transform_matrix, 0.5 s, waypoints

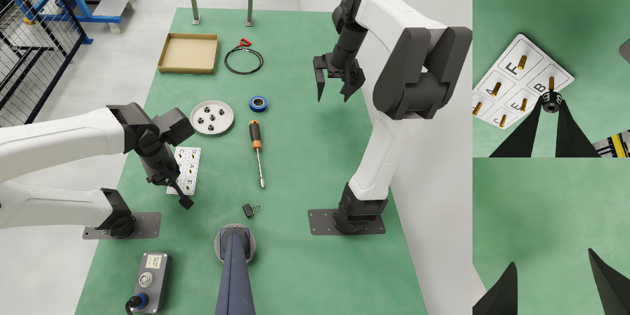R 396 -297 118, 0 -3 -100, 6 100 -3, 75. L 165 175 48, 22 13 -97, -47 88 2, 19. Camera -94 -1 628, 50 -1 -87, -2 -100 0
right matrix: -0.998 0.062 -0.001 0.396 0.062 0.998 -0.029 -0.297 -0.001 -0.029 -1.000 0.118; gripper: 0.075
left matrix: -0.856 -0.470 0.217 0.165 -0.451 0.883 0.133 0.175 -0.254 0.016 -0.967 0.048; gripper: 0.019

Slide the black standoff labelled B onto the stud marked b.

left matrix: -0.856 -0.470 0.217 0.163 -0.451 0.883 0.133 0.174 -0.254 0.016 -0.967 0.041; gripper: 0.016
